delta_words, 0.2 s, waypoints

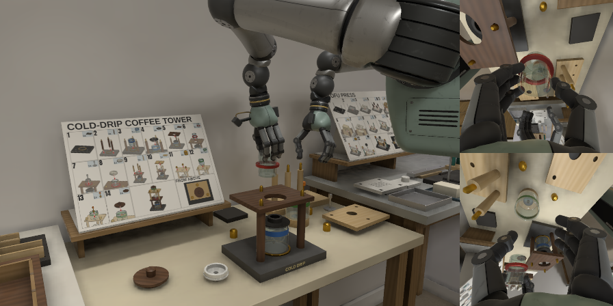R 266 236 1113, -15 97 -21, 81 0 -58, 64, tips 0 -42 145, 23 39 146, 0 39 147, -23 39 147. L 111 207 1029, 16 99 7, -37 -1 93, 50, tips 0 32 145, 23 -28 146, 0 -35 147, -23 -28 146. Base. Camera 466, 0 20 98, 100 1 0

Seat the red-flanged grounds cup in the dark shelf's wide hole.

R right 0 tipaway 0 open 1t500500500i500500500m500500500r500500500 L right 1 up 19 near 47 tipaway 0 close 14t500488497i500505499m500512498r500505499 B500500500
